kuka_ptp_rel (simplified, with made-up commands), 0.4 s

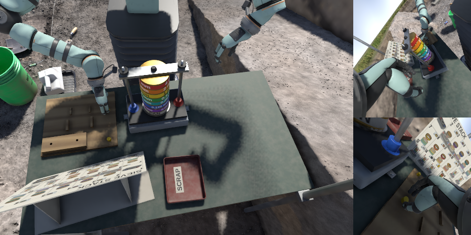R joints 57 53 -93 113 30 -71 116, 416 -159 759, 0 -1 -100, 99 14 0, 25, tips 13 21 104, 17 58 105, 3 60 105. L joints 40 107 -42 126 136 -50 -27, 371 300 1022, 0 -1 -100, -47 88 -1, 36, tips 13 -15 104, 18 -63 105, 3 -64 105. Torso joints 270. Base. Camera 900 89 1587, -46 6 -89, 4 100 4

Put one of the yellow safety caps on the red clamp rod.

R: PTP_REL {A1 -0.99, A2 -0.84, A3 -0.28, A4 -1.76, A5 -1.64, A6 1.15, A7 0.04}
R: GRIP(18.4)
R: SET_thumb({thumb_x 0.6, thumb_y 4.8, thumb_z -0.8})
R: SET_index({index_x 0.0, index_y -3.9, index_z -0.6})
R: SET_middle({middle_x 0.0, middle_y -2.6, middle_z -0.1})
L: PTP_REL {A1 0.03, A2 0.14, A3 0.05, A4 0.07, A5 0.12, A6 0.02, A7 -0.04}
